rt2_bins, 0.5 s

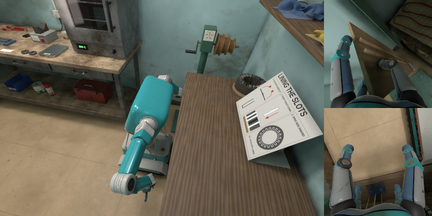R 103 -470 358, -25 1 -97, 86 45 -22, 126, tips 0 -73 123, 72 0 123, 0 72 123, -72 0 123. L 681 378 511, 79 -8 -61, -15 -99 -5, 3, tips 0 5 122, 75 0 122, 0 -12 122, -89 0 115. Base. Camera 271 -837 1605, -11 70 -71, 98 19 3

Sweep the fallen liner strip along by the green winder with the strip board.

0 128 128 128 128 128 128 0 128 128 128 128 128 128 128 128 128 128 128 128 143 131 128 121 129 120 255 128 128 128 128 128 128 128 128 128 128 128 128 128 128 128
